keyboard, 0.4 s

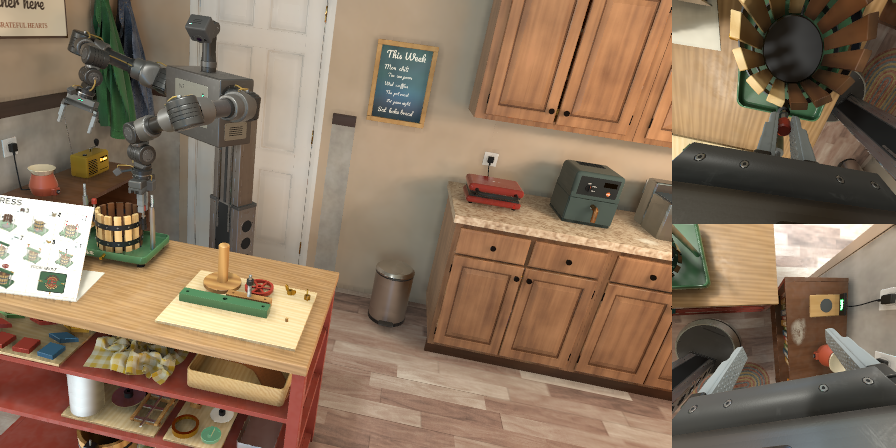R -1009 521 1990, -26 94 -22, -96 -27 -1, 110. L -621 715 1665, 0 100 0, 11 0 99, 16. Base. Camera 908, 5 38 92, 99 -13 0

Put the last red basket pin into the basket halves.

L> d1 f5 s1 x16
